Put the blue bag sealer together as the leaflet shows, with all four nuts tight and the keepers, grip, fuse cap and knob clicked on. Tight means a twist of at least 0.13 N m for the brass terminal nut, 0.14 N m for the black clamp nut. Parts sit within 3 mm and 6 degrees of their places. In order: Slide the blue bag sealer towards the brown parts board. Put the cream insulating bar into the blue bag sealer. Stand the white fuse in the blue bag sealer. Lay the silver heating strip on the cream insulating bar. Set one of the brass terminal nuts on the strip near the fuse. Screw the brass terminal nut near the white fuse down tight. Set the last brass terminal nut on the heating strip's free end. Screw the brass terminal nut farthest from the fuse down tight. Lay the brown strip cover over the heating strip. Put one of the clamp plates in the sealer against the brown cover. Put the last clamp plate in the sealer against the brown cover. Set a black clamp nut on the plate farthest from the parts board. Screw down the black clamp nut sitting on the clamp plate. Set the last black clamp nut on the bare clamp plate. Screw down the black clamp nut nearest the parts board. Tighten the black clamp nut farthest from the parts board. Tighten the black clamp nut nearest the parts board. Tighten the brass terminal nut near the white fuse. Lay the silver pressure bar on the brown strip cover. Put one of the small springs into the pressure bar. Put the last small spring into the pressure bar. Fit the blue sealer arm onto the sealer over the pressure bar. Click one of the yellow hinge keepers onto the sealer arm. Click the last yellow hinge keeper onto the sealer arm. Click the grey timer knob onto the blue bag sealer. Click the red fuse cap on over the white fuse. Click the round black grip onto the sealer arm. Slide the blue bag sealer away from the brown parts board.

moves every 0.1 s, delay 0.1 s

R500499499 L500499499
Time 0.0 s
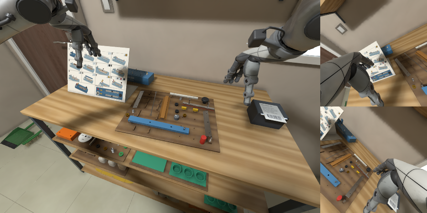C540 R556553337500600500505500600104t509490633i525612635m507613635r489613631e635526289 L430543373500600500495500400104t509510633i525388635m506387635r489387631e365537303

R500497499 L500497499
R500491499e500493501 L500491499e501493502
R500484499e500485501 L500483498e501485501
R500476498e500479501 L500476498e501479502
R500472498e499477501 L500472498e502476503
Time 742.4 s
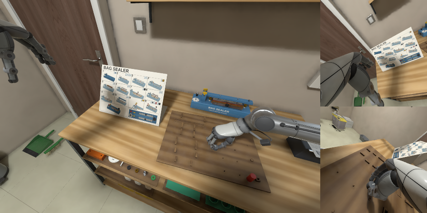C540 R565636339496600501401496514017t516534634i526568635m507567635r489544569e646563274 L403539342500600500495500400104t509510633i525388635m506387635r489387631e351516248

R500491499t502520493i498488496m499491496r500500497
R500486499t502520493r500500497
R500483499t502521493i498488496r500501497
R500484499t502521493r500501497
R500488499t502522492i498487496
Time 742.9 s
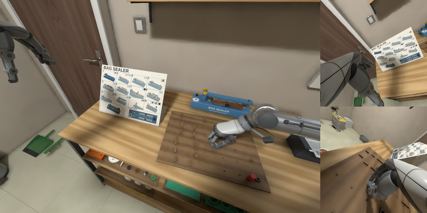C540 R565631339496600501401496514016t516534634i526567635m506566634r489544564e647560273 L403539342500600500495500400104t509510633i525388635m506387635r489387631e351516248

R500494499t502523492m500491496r500501498
Rt502523492
Rt502524491i497486495m500490496r500501499
R500499499t502524491r500501499
R500498500t502525491i497485495
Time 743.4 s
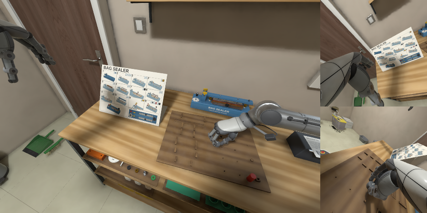C540 R565628339496600501401496514015t516535634i526567635m506566634r489546561e647558273 L403539342500600500495500400104t509510633i525388635m506387635r489387631e351516248

R499495507500502500500t502525491
R499492516499505500500t502526490m500489495
R498488529499510501500t502526490
R496485541499514501500t502526489i497484494
R495483548500516500500t502526489e488502526
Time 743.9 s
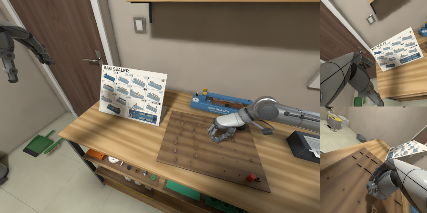C540 R565625346495600500402496522015t516535634i526567636m507566634r489546560e645559277 L403539342500600500495500400104t509510633i525388635m506387635r489387631e351516248

R495483552500518500500t502526490e484501531
R495484553500518501500t502526490e484502529
R495485554500519501500t502526490
R495486554500519500500t502526490
R495486555500519500500t502526490
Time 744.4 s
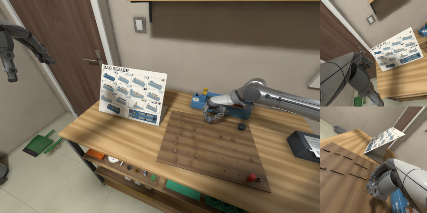C540 R562616376494600499416496553015t516535634i527567635m507566634r489546560e635560294 L404539342500600500495500400104t509510633i525388635m506387635r489387631e351517248

R495488555500519500500t502526490
R495491555500519500500t502526490
R495493555500519499500t502526490e467499535
R495496555500519499500t502526490
R495503552500518499500t502526490
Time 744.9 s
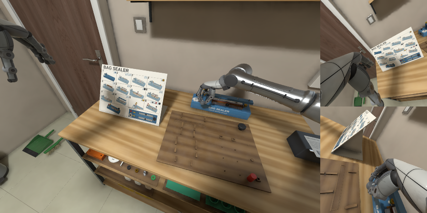C540 R559612402493600498435497576015t516535634i527567635m507566634r489546560e623561308 L404539342500600500495500400104t509510633i525388635m506387635r489387631e351516248

R496511545500516500500t503526490
R498514530501511499500t503526490
R499515515501506499500t503526490
R500510504t503526490i496484494
Rt503526490
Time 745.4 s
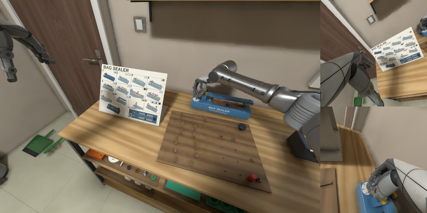C541 R557617421493600497454499589015t516535634i527567635m507566634r489546560e608564319 L404539342500600500495500400104t509510633i525388635m506387635r489387631e351516247

Rt503526490
Rt503526490
R501500499t503526490
R501503499501501499500t503526490
R500506498502502499500t502526490
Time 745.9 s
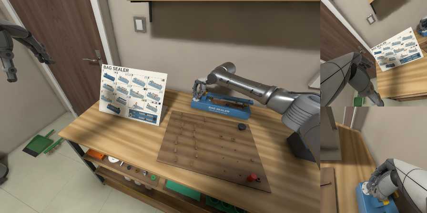C540 R557618422493600498455499589015t516535634i525567635m507566634r489546560e608565319 L404539342500600500495500400104t509510633i525388635m506387635r489387631e351516248

R499509498t502526490
R500508499t502526490
R500505499t502526490
R501501499t502526490
Rt502526490
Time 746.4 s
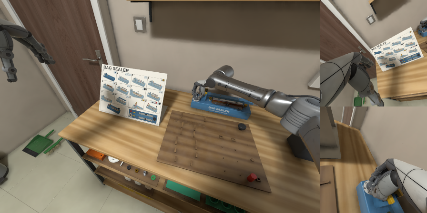C540 R557622422494600500456498590015t516535634i525567635m507566634r489546560e608567319 L404539342500600500495500400104t509510633i525388635m506387635r489387631e351516248

Rt502526490
Rt503528489i497482493
R501503499t503530488m499488495
R501506499t503530488
R501509499t503530488
R501512499t503530488
R502513499t503530488
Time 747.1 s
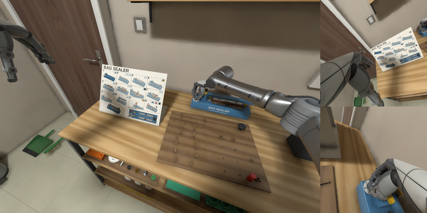C540 R557622422494600500456497590015t516535634i525567635m506565634r489546560e608568320 L404539342500600500495500400104t509510633i525388635m506387635r489387631e351517249

R502514499t503531487i498483494m500488494
Rt503531487
Rt503531487
R501513499t503531487
Rt503531487
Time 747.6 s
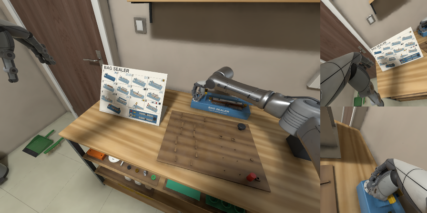C540 R557623423494600501456497590015t516534634i526566635m506565634r489546560e608568320 L404539342500600500495500400104t509510633i525388635m506387635r489387631e351517250

Rt503532487
R501510499t503532487
R501507499t503532487
R501505499t503531487
R501502499t503531487
R501500499t503531487
R501498499t503531488
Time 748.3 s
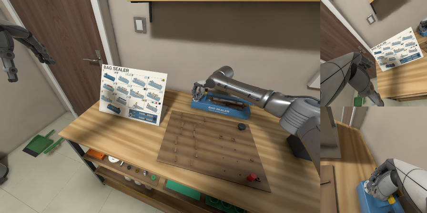C540 R557622422494600500456498590015t516534633i526566635m506565634r489546560e607568320 L403539342500600500495500400104t509510633i525388635m506387635r489387631e351517249

R501497499t503531488e499495501
R501496499t503531487
Rt503531487
Rt503531487m500487494
Rt503530487
Rt503530488
Rt503530488
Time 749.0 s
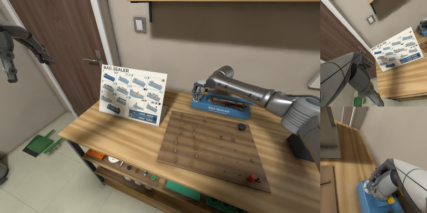C540 R557622421494600500456498590014t516535634i526566635m506565634r489546560e608567319 L404539342500600500495500400104t509510633i525388635m506387635r489387631e351516247

Rt503530488
Rt502520493i498489496m500492496
Rt500505499i499497499m500498499
Rt500499500i500501500m500501500
hold
Rt500500499i500501500m500502500
Ri500501500
Rt499497500i500504500m500504500
Rt499494501i500506500m500507501r500498504
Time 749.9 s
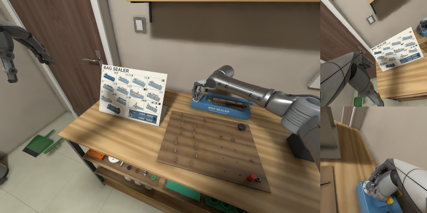C540 R557622422494600500456498590018t516533633i526568636m506567634r489546560e608566319 L404539342500600500495500400104t509510633i525388635m506387635r489387631e351516247

Rm501506501r500497507
Ri499503500m501504501r500498508
Rr500499506
Rr500500504
hold
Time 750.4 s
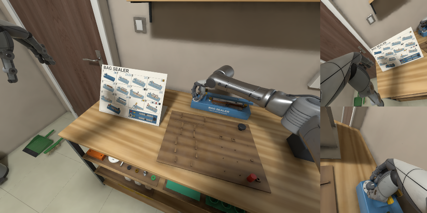C540 R557622422494600500456498590031t515527634i526574636m507574635r489543569e608566319 L404539342500600500495500400104t509510633i525388635m506387635r489387631e351516247

hold
Rr500500501
hold
R501496498
R501488498
R502479494500499500500
R504471483500495500500
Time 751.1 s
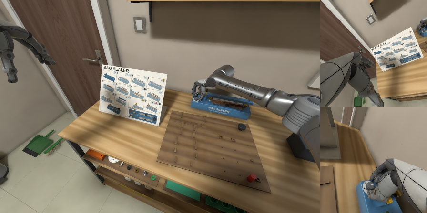C540 R557620421494600500456498590031t515527634i525575636m507574635r489543571e608566319 L404539342500600500495500400104t509510633i525388635m506387635r489387631e351516247

R508468471500490500500
R512472458501485501500
R514480450500482501500
R516487446500481501500e534488469
R515490445499481501500
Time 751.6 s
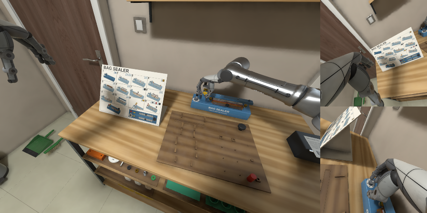C540 R562606403494600500437496578031t515527634i525575636m507574635r489543571e626557305 L404539342500600500495500400104t509510633i525388635m506387635r489387631e351516247

R515494444499481501500
R515495443499480501500
R515498443499480500500
R515500443500480500500
R515502444500480501500
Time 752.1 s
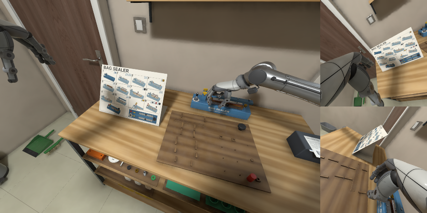C540 R569603377495600500416496555031t515527634i525575636m507574635r489543571e638554290 L404539342500600500495500400104t509510633i525388635m506387635r489387631e351516248

R515503444499480501500e516491468
R515504443499480500500e514488468
R515505444499480500500
R515507444499480500500
R515508444499480500500
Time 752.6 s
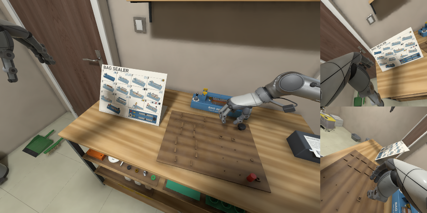C540 R577605349495600500403495523031t515527634i525575636m507574635r489543571e647548271 L403539342500600500495500400104t509510633i525388635m506387635r489387631e351517248

R514510445500480500500
R514512445500480500500
R514514445500481500500
R514517447499482500500
R512521452499483500500
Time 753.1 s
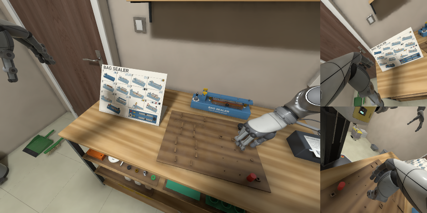C540 R584611321496600500401496488031t515527634i525575636m507574635r489543571e651541254 L403539342500600500495500400104t509510633i525388635m506387635r489387631e351517249

R510523461500486500500
R507522475500491500500
R504517486499495500500
R501509494
hold
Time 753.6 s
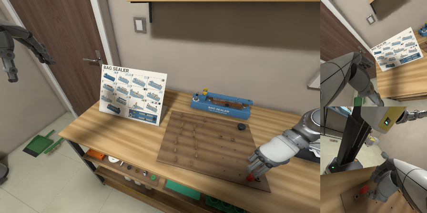C540 R589622305495600499405495468031t515527634i525575636m507574635r489543571e652538247 L403539342500600500495500400104t509510633i525388635m506387635r489387631e351517249

hold
R499503499500500499500
R498508499
R498512499e500505507
R498513499e500506507
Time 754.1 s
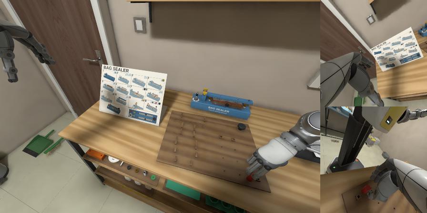C540 R588625304496600498406496467031t515527634i525575636m507574635r489543571e652540249 L403539342500600500495500400104t509510633i525388635m506387635r489387631e351517249

R499513499e501508503
R500513498
R500511499
R500509499
R500505499
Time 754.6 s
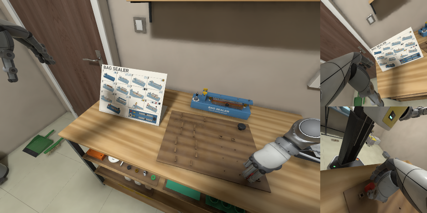C540 R588631304496600498406496467031t515527634i525575636m507574635r489543571e652544250 L403539342500600500495500400104t509510633i525388635m506387635r489387631e351517249

hold
hold
hold
Rt501504500i500496500m500496500
R500500499t501506500i500495500m500495500
Ri500494500m500495500
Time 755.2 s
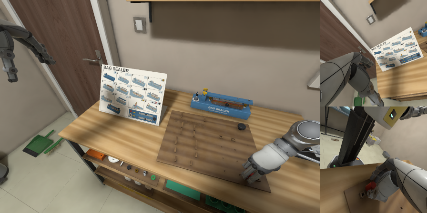C540 R588632304496600499406496467027t515529634i525572636m507572635r489543571e652544250 L403539342500600500495500400104t509510633i525388635m506387635r489387631e351517249

Rt501505500i500494500m500495500
Rt501504500i500494500m500495500
Rt501504500i500494500m500495500
Rt500501500i500498500m500499500
Rt501511497i499495498m500495498r500500499
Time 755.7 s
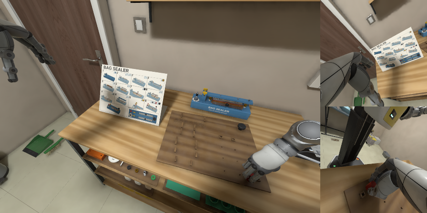C540 R588632304496600499406496467015t516533635i526565636m507565636r489543571e652544250 L403539342500600500495500400104t509510633i525388635m506387635r489387631e351517249

Rt502522492i498490496m500491495r500500497
Rt503529488i498486494m499487493
R500497499t503527489r500500497
R500493499t503527489i497485494m499487494r500500497
R500488499t502526490r500500497
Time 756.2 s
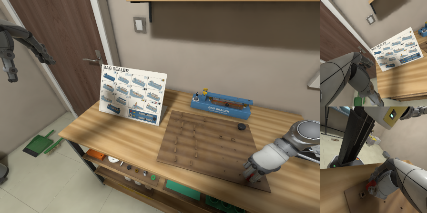C540 R588632304496600499406496467010t516537634i527564635m506564634r489543568e652544250 L403539342500600500495500400104t509510633i525388635m506387635r489387631e351517249

R499484499t502526490m500488495r500500497
R499483499t502526490r500501497
R500486499t502526489r500501497
R500491499t502526489r500501497
Rt502526489r500501498
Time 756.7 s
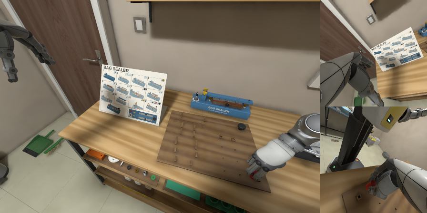C540 R588624304496600499406496467011t516537634i527564635m506564635r489544562e652539248 L403539342500600500495500400104t509510633i525388635m506387635r489387631e351517249

Rt502526489i496484494
Rt502526489r500502499
Rt502526490
R499497503500501500500t502526490
R498493511500504500500t502526490
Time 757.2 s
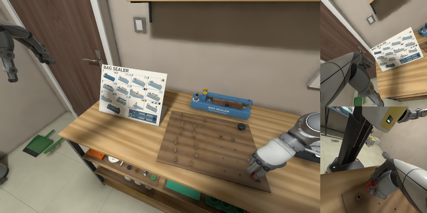C540 R588624305496600499405496468011t516537634i526565636m506564635r489547560e652540249 L403539342500600500495500400104t509510633i525388635m506387635r489387631e351517249

R496488522500508500500t502526490
R493483534500513500500t502526489
R491479543500517500500t502526489
R490478548500518500500t502526490
R489479551501519500500t502526490e496509526
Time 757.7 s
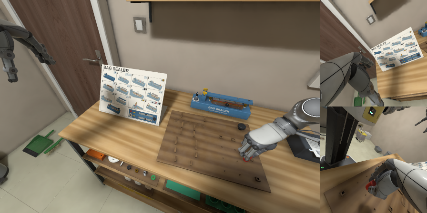C540 R585617320496600498401496488011t516537634i526565636m506564635r489547560e652543254 L403539342500600500495500400104t509510633i525388635m506387635r489387631e351517249

R489479552501520500500t502526490
R489479552501520500500t502526490
R489480552501520500500t502526490
R489481552501520500500t502526490
R489482551501520500500t502526490
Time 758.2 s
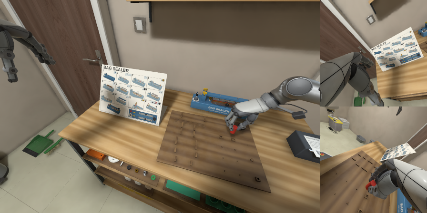C540 R579607348496600499403496522011t516537634i526565636m506564635r489547560e649548268 L403539342500600500495500400104t509510633i525388635m506387635r489387631e351517249

R489483552502520500500t501526490
R489484552502519500500t501526490e485504534
R489485552501520500500t501526490e483501534
R489486551501520500500t501526490
R489488551502520499500t501526490
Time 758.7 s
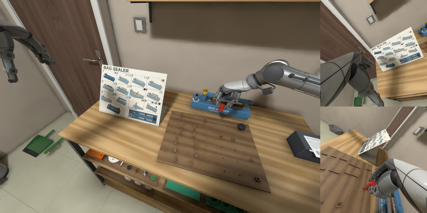C540 R573599375495600500417496555011t516537634i526565635m506564635r489547560e641551285 L403539342500600500495500400104t509510633i525388635m506387635r489387631e351516248

R490489552502520499500t501526490
R490490552501520499500t501526490
R489492551501520500500t501526490
R489495552502520500500t501526490
R489499552502520499500t501526490e464501537
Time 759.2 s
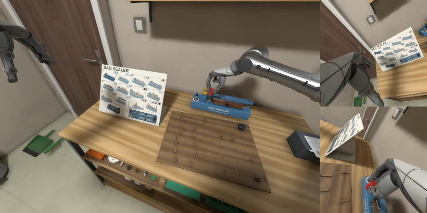C540 R567594402495600501441497580011t516537634i526565635m506564635r489547560e628552303 L404539342500600500495500400104t509510633i525388635m506387635r489387631e351516248

R490504551501520499500t501526490
R490511551501520499500t501526490
R491521546502518499500t501526490
R493531536502514499500t501526490
R496533523502509499500t501526490
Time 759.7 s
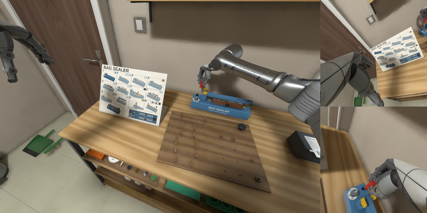C541 R561600428496600501470497595011t516537634i526565635m506564635r489547560e608555320 L404539342500600500495500400104t509510633i525388635m506387635r489387631e352516247

R499529511501505499500t501526490
R501519503t501526490
Rt501526490
Rt500526490
R502499498501500499500t500526490
